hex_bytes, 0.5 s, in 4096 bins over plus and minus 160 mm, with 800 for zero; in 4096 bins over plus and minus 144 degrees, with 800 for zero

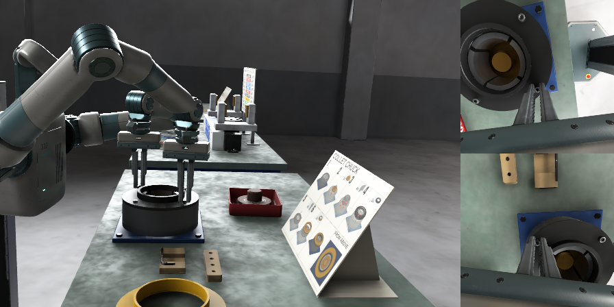R -113 400 1311, 0 100 0, -100 0 8, 11. L -270 401 1437, 0 100 0, -100 0 -5, 11. Base. Camera 520, 1 20 98, 100 -5 0

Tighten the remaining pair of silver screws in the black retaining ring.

7FE8017F78067FC547D6C8097FF8018007FF545CCC800800800
